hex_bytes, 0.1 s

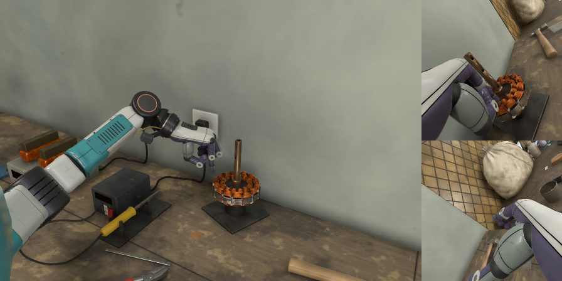R 185 356 225, 25 9 96, 96 11 -26, 93, tips 15 -10 122, 21 103 119, 4 105 123, -13 105 119, -28 101 98. L 4 455 792, 34 94 -7, -94 35 4, 0, tips 21 -45 80, 18 -50 119, 6 -36 87, -9 -31 78, -20 -33 71. Camera 586, 0 43 90, 100 -1 0

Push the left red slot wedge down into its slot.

800800800800800800000800800800800800800800800800800800800800800800802818838800800800FFF800800800800800800800800800800800800800800800
